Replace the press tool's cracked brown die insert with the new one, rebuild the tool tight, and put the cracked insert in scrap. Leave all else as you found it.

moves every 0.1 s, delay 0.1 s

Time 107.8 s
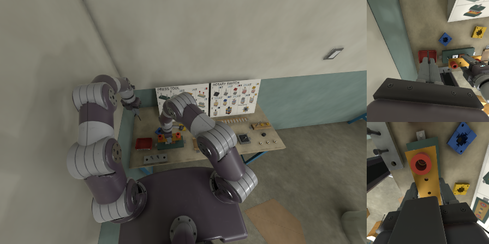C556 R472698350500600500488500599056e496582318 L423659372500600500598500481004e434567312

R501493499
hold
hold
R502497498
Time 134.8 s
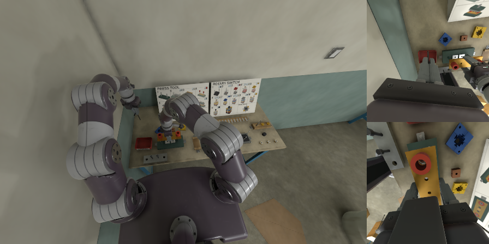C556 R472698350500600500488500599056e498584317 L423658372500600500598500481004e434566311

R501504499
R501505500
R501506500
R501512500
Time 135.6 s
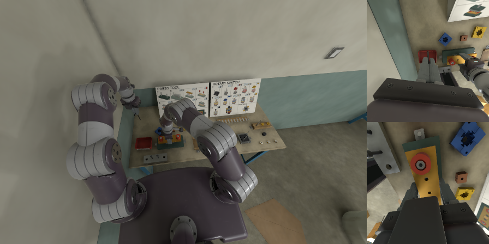C555 R472712350500600500488500599056e495595320 L423658372500600500598500481004e434566312

R501506500
R501502500
R501502500
hold
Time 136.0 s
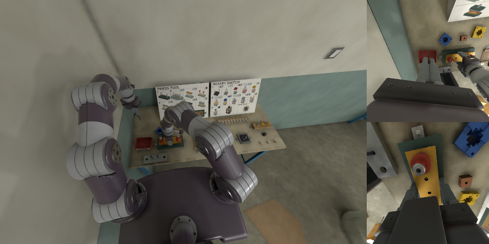C555 R472715350500600500488500599056e495598321 L423658372500600500598500481004e434566312

R500498500
hold
hold
R501500500500500500516
hold
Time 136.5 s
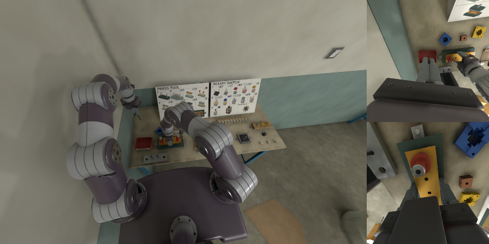C555 R472715350500600500488500599056e495598321 L423658372500600500598500481004e434566312

R501499500
R501499498
hold
hold
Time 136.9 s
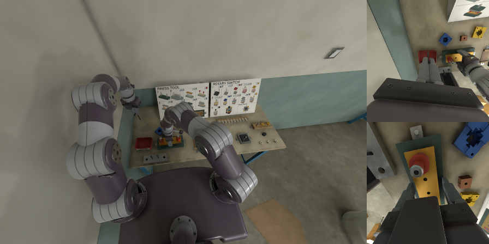C556 R472715350500600500488500599072e495598320 L423658372500600500598500481004e434566311

hold
hold
R501488499
R501474499
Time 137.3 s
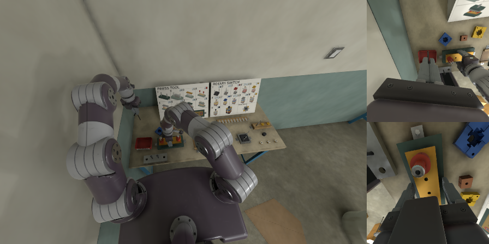C555 R472715350500600500488500599072e495596320 L423658372500600500598500481004e434566312

R501460499
R501454498
R497459493
R492471487
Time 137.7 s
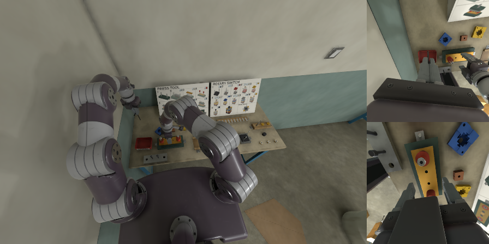C555 R472698350499600501488499599072e497583316 L423658372500600500598500481004e434566312

R483484476
R475494466
R470498459
R468499457
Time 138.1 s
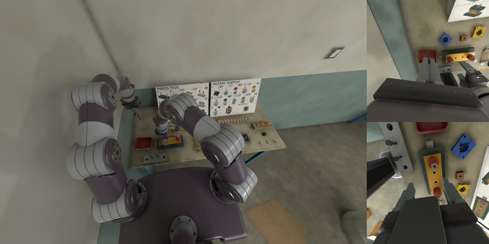C555 R463693339500600501488499599072e492578308 L423658372500600500598500481004e434566311

R468501457
R471503460
R478512470
R485521479
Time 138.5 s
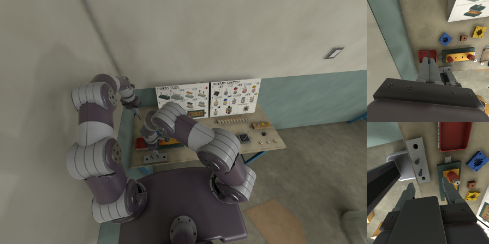C555 R449695322500600501488499599072e484581300 L423658372500600500598500481004e434566312

R493527489
R498526496
R501517499
hold
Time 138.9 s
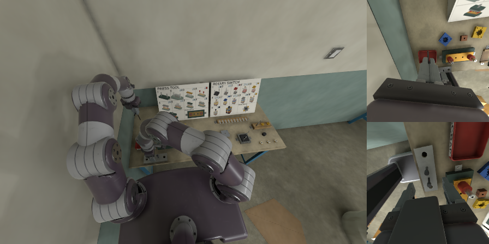C555 R447704319500600500488500599072e480589299 L423658372500600500598500481004e434566312

hold
hold
R501512499
R501524499
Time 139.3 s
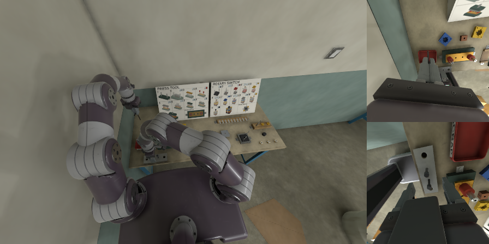C555 R447705319500600500488500599072e479590300 L423658372500600500598500481004e434566312

R501530499
R501531500
R501529499
R501525499
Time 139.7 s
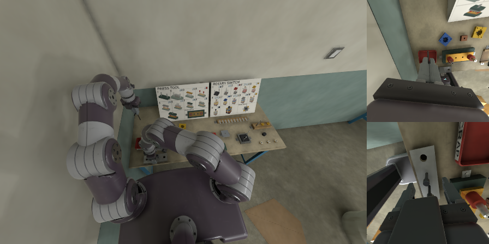C555 R447718319500600500488500599072e477602301 L423658372500600500598500481004e434566312

R501514499
hold
hold
R501499499500500500460
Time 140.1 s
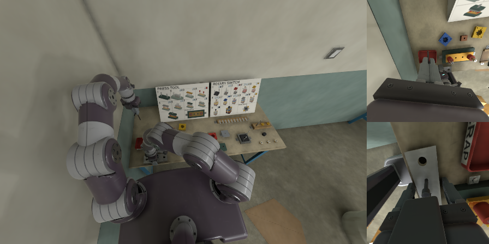C555 R447724319500600500488500599072e476605301 L423658372500600500598500481004e434566312

R501499499500500500460
R501499499500500500460
R501499499500500500490
R501499499500500500490
R501499499500500500490
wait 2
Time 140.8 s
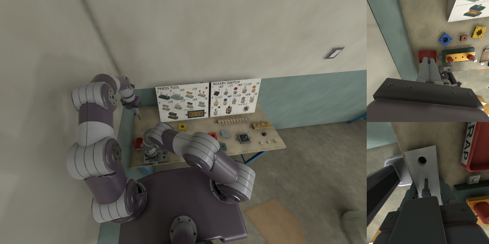C555 R447724319500600500488500599056e476605301 L423658372500600500598500481004e434566312

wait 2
R501490500
R501481500
R500473500
R500466499
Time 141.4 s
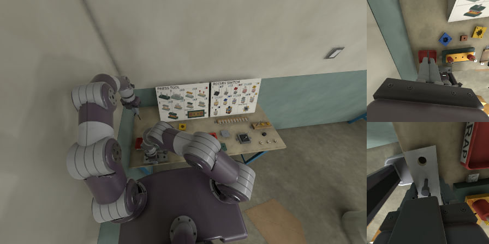C556 R447720319500600500488500599056e477600301 L423658372500600500598500481004e434566311

R500457499
R500450500
R500445499
R501443500
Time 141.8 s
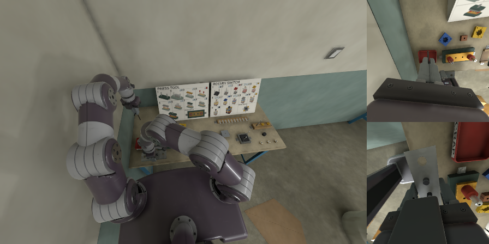C555 R447703319500600500488500599056e481584298 L423658372500600500598500481004e434566311

R503447502
R506456507
R514472518
R523485530
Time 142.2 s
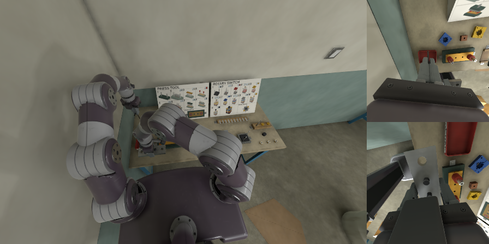C555 R449684321500600500488500599056e488572298 L423658372500600500598500481004e434566312

R531493538
R534495542
R536496543
R534498541
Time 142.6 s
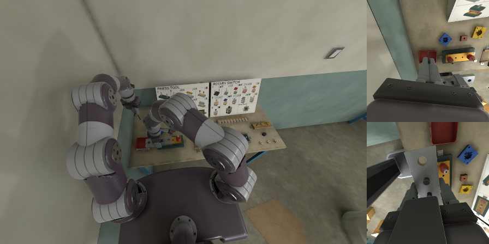C556 R462683337500600499488501599056e496572307 L423658372500600500598500481004e434566311

R527506532
R518516522
R509523511
R503523504
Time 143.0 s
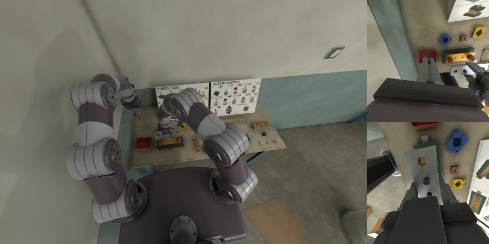C556 R472689349500600499488501599056e499578315 L423658372500600500598500481004e434566311

R501513500
hold
R500495499501500501500
hold
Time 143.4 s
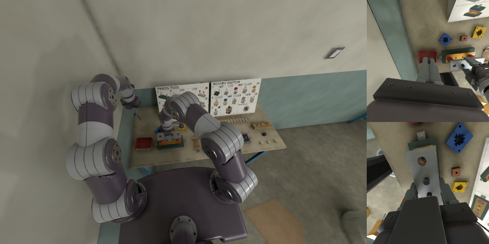C556 R472695350500600500488500599056e498581316 L423658371500600500598500481004e434566311

hold
hold
R500499500
R500502500
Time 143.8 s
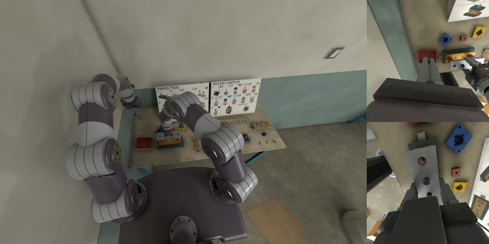C556 R472695350500600500488500599056e498582316 L423658372500600500598500481004e434566311

R501503500
R501501499
R501501499
R501502499
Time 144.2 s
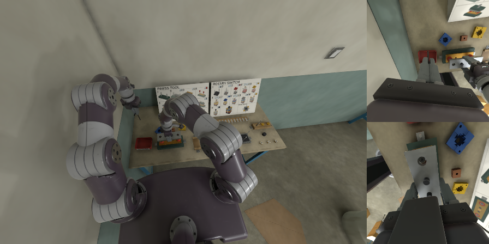C556 R472698350500600500488500599056e497584317 L423658372500600500598500481004e434566311

R501506500
R501508500
R500506500
R500502500
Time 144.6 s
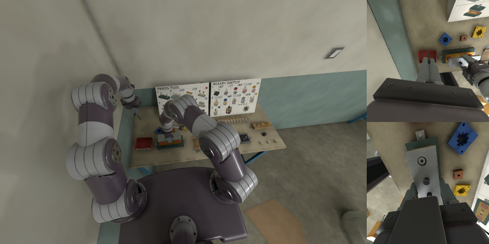C556 R472703350500600500488500599056e496588318 L423658372500600500598500481004e434566311

R500501500
R501501500
hold
hold
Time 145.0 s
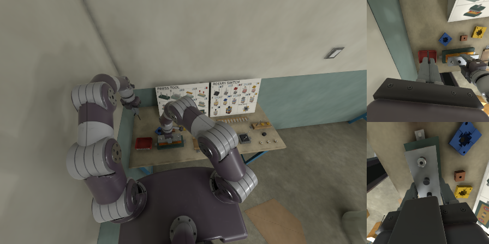C555 R472705350500600500488500599056e496589319 L423658372500600500598500481004e434566311

R501500500500500500516
hold
hold
hold
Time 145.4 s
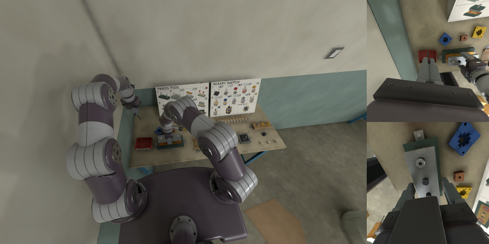C555 R472705351500600500488500599072e496589319 L423658372500600500598500481004e434566312

hold
hold
R501499498
hold
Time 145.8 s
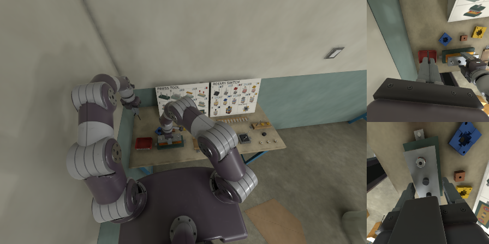C555 R472705350500600500488500599072e496589319 L423658372500600500598500481004e434566312

hold
R501487499
R502475499
R507470498
R514473497
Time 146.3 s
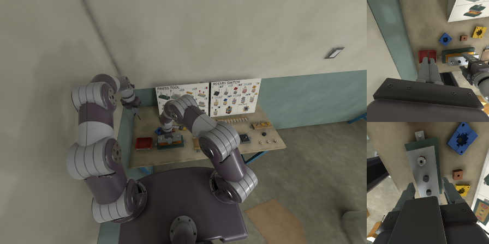C556 R472699350500600500488500599072e498583317 L423658372500600500598500481004e434566311

R528482495
R541492493
R550498492
R553499492
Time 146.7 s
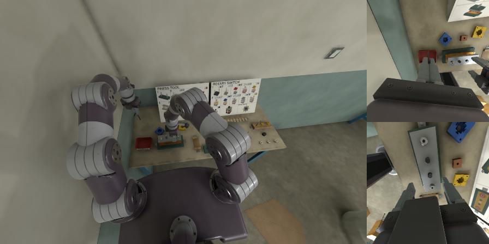C555 R485692348500600500488500599072e507575316 L423658372500600500598500481004e434566312

R555499491
R555500491
R555500491
R555500491
